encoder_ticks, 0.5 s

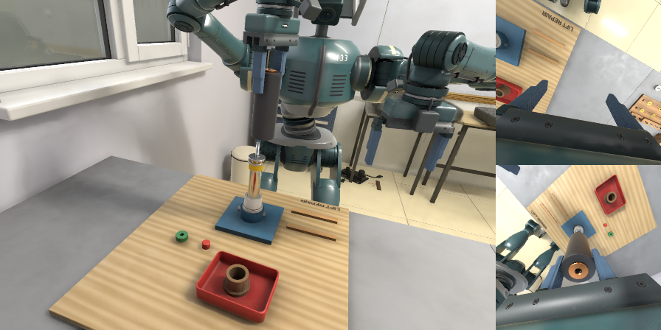R joints 121 30 -96 80 -65 104 -3, 483 -151 353, 0 0 -100, 82 -57 0, 49. L joints 103 29 -91 84 -79 97 -125, 510 132 230, 0 0 -100, 0 100 0, 110. Torso joints 342. Base. Camera 1045 -143 456, -89 -6 -45, -10 99 7
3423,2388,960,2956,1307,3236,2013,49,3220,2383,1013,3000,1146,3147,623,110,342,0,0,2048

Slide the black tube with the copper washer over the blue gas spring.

3390,2431,944,3035,1284,3188,2034,39,3220,2384,1013,3001,1146,3147,624,110,342,0,0,2048
